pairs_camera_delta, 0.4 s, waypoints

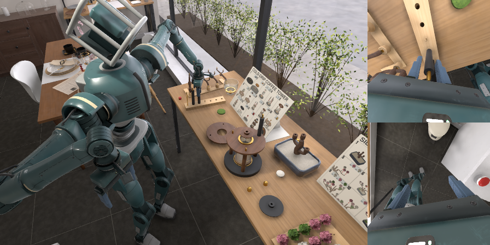R -192 204 734, 7 75 65, -51 59 -63, 97. L 105 -202 1658, 7 74 66, -25 66 -71, 34. Base. Camera 1053, -7 -75 -66

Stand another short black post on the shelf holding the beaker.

L: position x=+0 y=+0 z=+0 rotation rx=-0.1 ry=+0.0 rz=+0.0 grip=-25 | base forward=+0 left=+0 turn_left=+0.0
